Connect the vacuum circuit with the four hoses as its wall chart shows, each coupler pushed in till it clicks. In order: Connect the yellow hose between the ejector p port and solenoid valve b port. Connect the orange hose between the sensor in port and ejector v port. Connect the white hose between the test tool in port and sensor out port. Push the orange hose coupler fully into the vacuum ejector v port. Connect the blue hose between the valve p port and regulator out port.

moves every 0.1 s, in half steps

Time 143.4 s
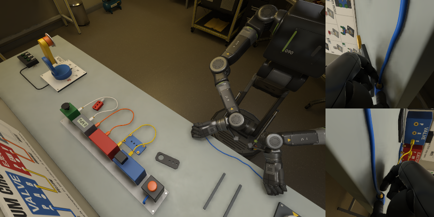C555 R540700358449564558425501434008t517531606i517565608m506543575r490540567l478539559e573653422 L623700283560564451564499577007t517468606i518436608m506457575r490460566l478461559e686650331

Ri501495500 Lt501499500i501505500
Rt501502500 Lt501498500i501505500
Ri501495500 Lt500497501i501505500
Rt501502500 Li501506500
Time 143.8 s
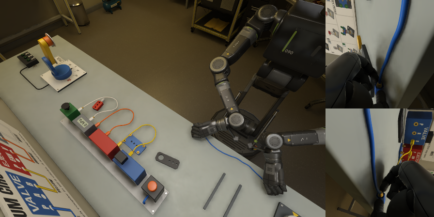C555 R540700357449564558425501434005t517533606i518563608m506543575r490540567l478539559e573653422 L622700283560564451564499577004t517466607i518437609m506457575r490460566l478461559e686650331

Rt501502500i501495500 Lt500497500
Rt501500500 Lt501499498i501505497m500500499r500500499
Rt501505497i501493497m500500498r500500498 Lt502490494i503513493m500500497r500500497l501499498
Rt502513492i503486492m500500497r500500497l501500497 Lt503483489i504519488
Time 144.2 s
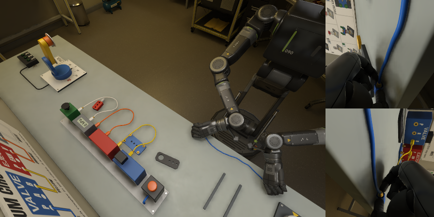C555 R540700357449564558425501434004t517534606i518562608m506543574r490540566l478539559e573653422 L622700283560564451564499577003t517465606i518438607m507457573r490460565l478461559e686650331

Rt503519488i504481488m500500497r500500497 Lt503482489i504520489m500500497r500500497l501499497
Rt503518489m500500497r500500497 Lt503482489m500500497r500500497
Ri504482490m500500497r500500497l501501497 Lm500500497r500500497l500500498
Rm500500497r500500497 Lm500500497r500500497l500500498
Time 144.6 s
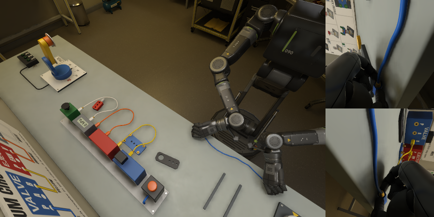C555 R540700358450564558425501434001t517536605i518561606m506543569r490540562l479540555e573653422 L622700283560564451564499577001t517464606i518438607m507457569r490460561l479460555e686650331

Rm500500497r500500497 Lm500500497r500500497l500500498
Rm500500497r500500497l500500498
R505508504 L505512504m500500497r500499497l500499498
R505496504500502500500m500500497r500501497l500500498 L505500504502500499500e502494495
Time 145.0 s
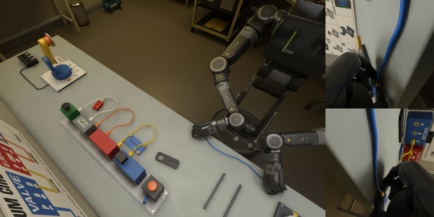C555 R540700358450564558425502434001t517536605i518561607m507543566r490540559l479540553e573653422 L622700283560564452564499577001t517464606i518438607m507457565r490459558l478459553e686650331

R505482504 L504488507500500500500
R504466503498494501500e480484510 L504472507498504501500m500499498r500499499l500499498
R505452502496482502500t502516490i504483490m500501498r499501499l500501499 L502456508497512504500t502484489i503518489r500499499
R508442503496464502500t500512493i502487493 L500440513499528503500t500488492i502513493m500499498r500499498
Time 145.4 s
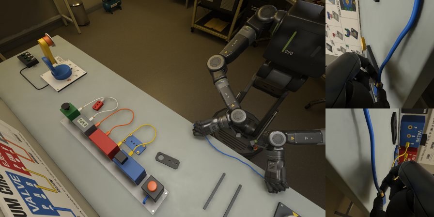C555 R541694357445564554430500429001t519536606i518561607m507544563r490541557l479541551e570651425 L622695284556564448567500574002t519464606i519440608m507456563r490458556l478458551e688648329

R513438502497450499500t499507496i502491496m500501498r500501498l500501499 L499434519501544502500t499492495i501509496m500499498l500499499
R515436499499440498500t499508495m500501499r500501499l500501499 L496434522503554501500i501508496m500499499r499499499
R519440497500438496500t499510494i502489494r500502499 L495440525504558503500t500490494i502510495r499498500
R520446494500438496500t500513493i502488493e453466565 L491446527504558503500t500488492i502512493l501500501e569462473
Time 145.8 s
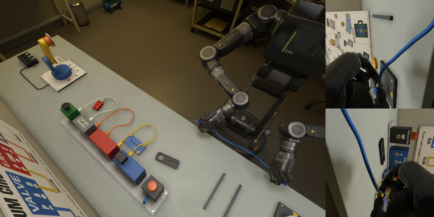C555 R543683356430565529462500408002t518535606i518560607m507545562r490543555l478542550e560646437 L620683288535566433589500546002t518465606i518440608m507455562r490457555l478457550e702643323

R520448494498438496500t501515491i503486491e455462566 L490448528503558501500t501486491i502514492m500500501r500499500
R523452492498438496500t502516490i504484490 L486450530503556501500t501484490i503515491
R527456491500438496500t502518488i504482488 L483454532504556500500t502482488i504517489
R528458485500436496500 L481458533505556502500t502481487i504518488
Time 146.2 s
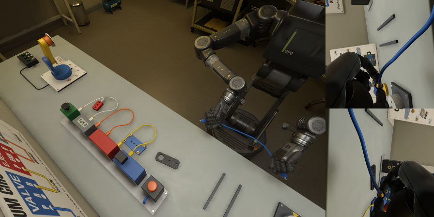C555 R547674353426567499502501400002t518535606i518560607m507545562r490543555l478542550e552640449 L616674293508567426599500510002t518465606i519440608m507455563r490456556l478458551e713636319

R528466485500436496500t502520488i504481488l500500501 L479464533504556500500t502479487i503520488
R530478484500436496500 L480478535504556500500
R532490483502438495500 L476490537504558500500
R535498480502438495500e487462523 L475498538504558500500
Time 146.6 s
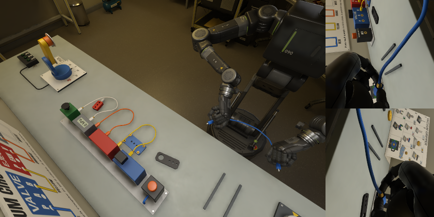C555 R554670348434569470543501410002t518536606i519560608m507545562r490543555l478542551e549634457 L611671300480569430596499473002t519465607i519440608m507455563r490456556l478458551e720631318

R534500478502438495500 L473498539504556500500
R533500481501444497500 L476500535504550498500
R527498483501452497500 L478500532504544498500e491456491
R522498486501462497500 L482498525502534499500e489456492
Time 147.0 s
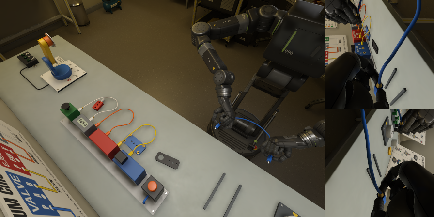C555 R560671344450570450571501430002t518536606i519560608m507545562r490543555l478542551e547626459 L605671307460570441583499444002t519465607i519440608m507455563r490456556l478458551e720624316

R515496490501474497500 L487496518503524501500e488468495
R511498494499484498500t501518489i503482489 Lt501481487i503518489
Rt501514492i503486492l500500499 Lt501485490i503514492m500500499r500500499l500500499
Rt500509495i501490495m500500499 L501498502500502500500t500489494i501510495
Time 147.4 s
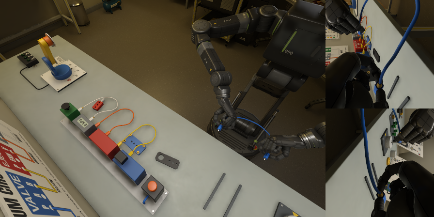C555 R562671342455570445578500437001t517536606i522560608m507545562r490543555l478542551e546623457 L604671308456571445578500438001t518464606i522441609m507455563r490456556l478458551e719620316

Rt501508496 L501498502t501491495i498509495
Rm500500501
R501498502t503508496m500500501 Ll500501501
hold
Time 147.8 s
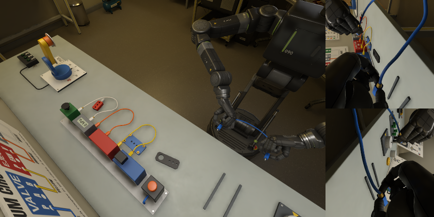C555 R562671342455571445578500437002t517535606i518560608m506545562r490543555l477542550e546623457 L604671308455570445578500437002t517465606i519440609m507455562r490457555l478458550e719619316

hold
L502500504
hold
hold
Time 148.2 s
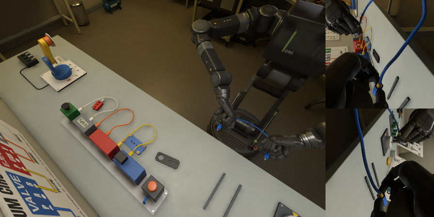C555 R562671342455571445578500437003t517535606i518560608m506545562r490543555l477542550e546623457 L604671309455571445578500437002t517465606i519440609m507455562r490457555l478458551e719620316

hold
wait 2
B504496500
B512489500
B520481500
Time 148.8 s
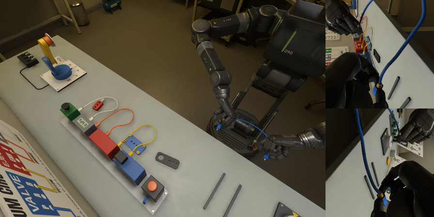C555 R560670342455570445578500437003t517535606i518560608m506545562r490543555l477542550e544623457 L602670308455570445578500437002t517465606i519440609m507455562r490457555l478458551e716620315

B528474500
B536468500
B542463500
B546458500
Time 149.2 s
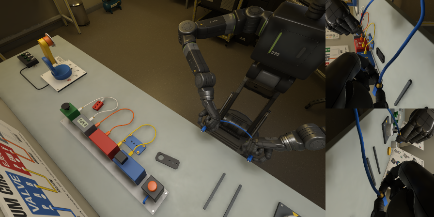C555 R541670339455570445578500437003t517535606i518560608m506545562r490543555l477542550e525623454 L582671306455570445578500437002t517465606i519440609m507455562r490457555l478458551e697620312

B548455500
B551453500
B551454500
Lt503490495m500500501r500500501 B550455500
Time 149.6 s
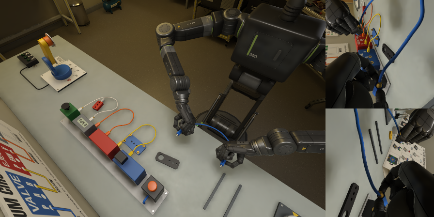C555 R512671335455571445578500437003t517535606i518560608m506545562r490543555l477542550e497623450 L554671301455571445578500437002t517465606i519440609m507455562r490457555l478458551e669620308

B546458500
B543461501
B536466501
B530472500
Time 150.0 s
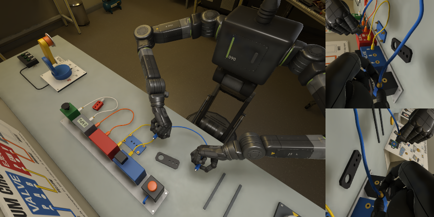C555 R488671331456571445578500437003t517535606i518560608m506545562r490543555l477542550e473623446 L530671297456571445578500437002t519465606i519441608m507455563r490457556l478458551e646620305

B523479500
B515487500
hold
hold
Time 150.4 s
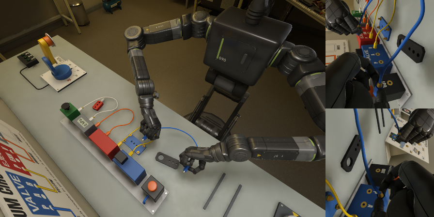C555 R478671330456571445578500437003t517535606i518560608m506545562r490543555l477542550e463623445 L520671296456571445578500437002t519465606i519441608m507455563r490457556l478458551e637620303

hold
hold
hold
hold
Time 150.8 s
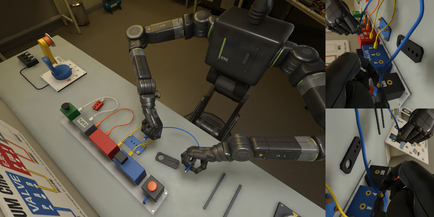C555 R480670330455571445578500437003t517535606i518560608m506545562r490543555l477542550e464623445 L522671296455570445578500437002t519465606i519441608m507455563r490457556l478458551e637620303

hold
hold
hold
hold
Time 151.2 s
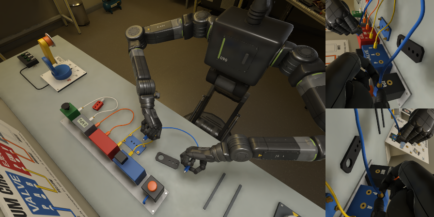C555 R479671330456571445578500437003t517535606i518560608m506545562r490543555l477542550e464623445 L521671296455571445578500437002t519465606i519441608m507455563r490457556l478458551e636620303

hold
hold
R506512490502498499500t502511494l501500501 L510502493t501489494
R510528477504498498500i502490494 L519508485i501510495
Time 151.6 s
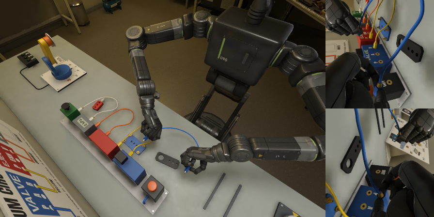C555 R480672329456571445578500438002t518535606i518560608m506545562r490543555l478542550e464623444 L522671295455571445578500437002t519465606i519441608m507455563r490457556l478458551e637620303

R519548459504496495500 L528512476
R522560446506496495500t501511494 L527514475t501488493
R521568437508494494500 L523510479
R518566434508494494500 L519508484
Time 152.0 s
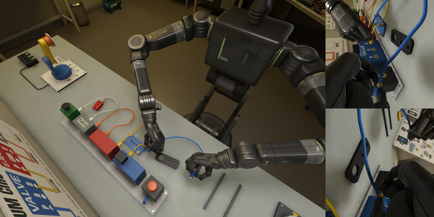C555 R484684318461575447580500440003t518535606i518560608m506545562r490543555l478542551e467627432 L527674291455571445578500437002t519465606i518441608m507455563r490457556l478458551e641619304

R504548442504496495500t501514493i502488493
R490526451502498499500t502516491i503486491
R481510463t502518489i503484490 L502496504
R482500473t502514492i503487492
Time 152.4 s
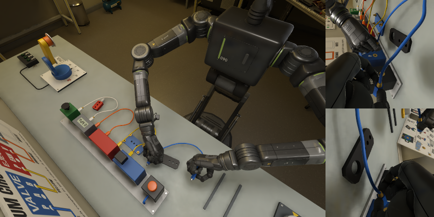C555 R482690309462577448581500442002t518535606i520560608m506545562r490543555l478542551e472632421 L528674290455571445578500437002t519465606i518440608m507455563r490457556l478458551e642619304

R486498487t501511494i501490494
hold
hold
hold
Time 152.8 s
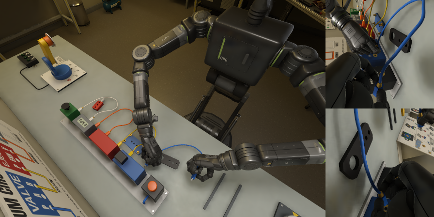C555 R481690307462577448581500442002t517535606i518560608m506545562r490543555l478542551e474633420 L528674290455571445578500437002t519465606i518440608m507455563r490457556l478458551e642619304

hold
hold
L499498503
R500496504
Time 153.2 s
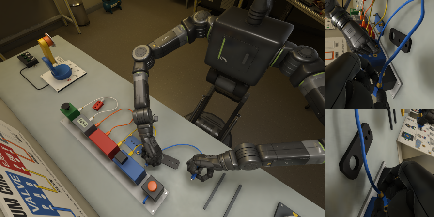C555 R481690307462577448581500442002t517535606i518560608m506545562r490543555l478542551e474633420 L528674290455571445578500437002t519465606i518440608m507455563r490457556l478458551e642619304

hold
hold
hold
R497498499500502500500
R496498497500504500500
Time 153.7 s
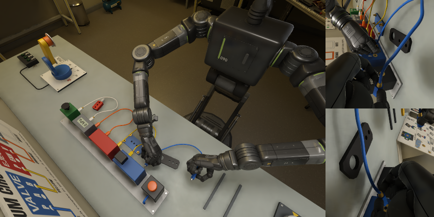C555 R480690307462577448581500441002t517535606i518560608m506545562r490543555l478542551e473633420 L528674290455571445578500437002t519465606i518440608m507455563r490457556l478458551e642619304

R495496496500504500500
R495496494
R493496495
R493498495498500501500
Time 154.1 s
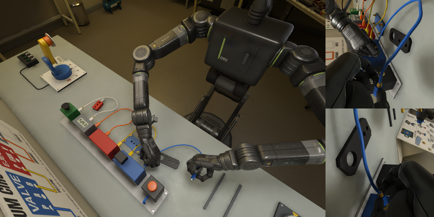C555 R479690306461577449580500440002t517535606i518560608m506545562r490543555l478542551e474633419 L528674290455571445578500437002t519465606i518440608m507455563r490457556l478458551e642619304

R492498497494502505500
R495498498487500509500e496498505
R493496499484500513500
R491494500483500511500t501512494i502489494
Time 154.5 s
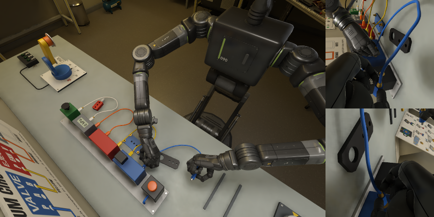C555 R478690305457570443580500440002t518535606i518560608m506545562r490543555l478542551e474633419 L528674290455571445578500437002t519465606i518440608m507455563r490457556l478458551e642619304

R490494498489500508500t502514492i503486492 L499496503
R489494497t502516491i503484491
Rt503519489i504482489
R490496498t502521487i503480487
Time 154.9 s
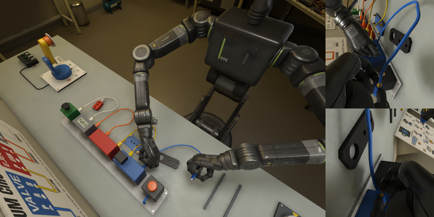C555 R477689304456567441580500440002t518536606i519560608m506545562r490543555l478542551e473633420 L528674290455571445578500437002t519465606i518440608m507455563r490457556l478458551e642619304

Rt502522486i503478485
Lt500488493
hold
R493496499 L499498503
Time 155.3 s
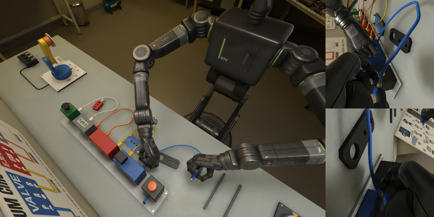C555 R477689304456567441580500440002t518536606i519560608m506545562r490543555l478542551e473633420 L528674290455571445578500437002t518465606i518440608m507455563r490457556l478458551e642619304

R492496497498504501500
R489496497498506501500
R487494496500508500500
R484494495
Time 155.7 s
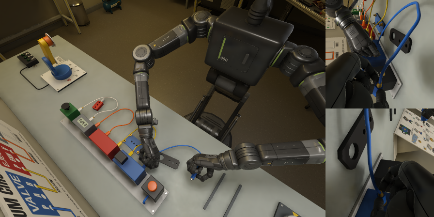C555 R477689304454567442579500438002t518536606i519560608m506545562r490543555l478542551e473633420 L528674290455571445578500437002t518465606i518440608m507455563r490457556l478458551e641619304

R483494493
R480498492
R480496492
R479496490
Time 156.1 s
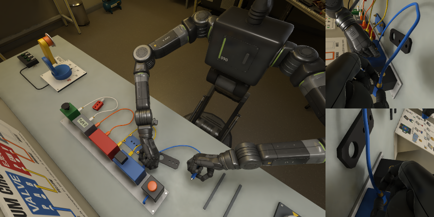C555 R476689304454567442578500438002t518536606i519560608m506545562r490543555l478542551e474633419 L528674290455570445578500437002t518465606i518440608m507455563r490457556l478458551e642619304

R480494492
R480494492
hold
hold
